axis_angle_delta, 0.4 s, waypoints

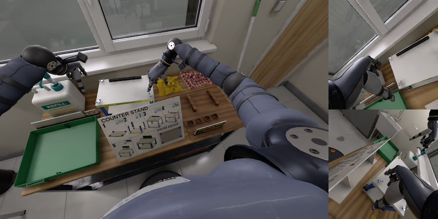R 581 -154 265, 0 -1 -100, -11 99 -1, 67, tips 15 -9 124, 15 103 125, 6 44 74, -10 40 66, -21 39 60. L 646 184 356, 0 0 -100, -100 7 0, 69, tips 15 10 124, 16 -104 124, 6 -43 75, -10 -40 66, -22 -39 60. Base. Head -20 57. Camera 116 -24 773, 51 -19 -84, -34 -94 0

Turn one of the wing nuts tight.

right position: 0.4 3.5 -0.7; rotation: 0.44 -0.09 -0.89 1.1; gripper: 3.9; thumb: 0.0 2.1 0.1; index: 0.0 -2.1 0.1; middle: 0.0 0.0 0.0; ring: 0.0 0.0 0.0; little: 0.0 0.0 0.0
left position: 0.0 0.0 -5.4; gripper: 4.0; thumb: -0.1 -2.3 0.1; index: -0.1 2.0 0.2; middle: 0.0 0.0 0.0; ring: 0.0 0.0 0.1; little: 0.0 0.0 0.0
base: 0.0 0.0 0.0
head: 0.1 0.0
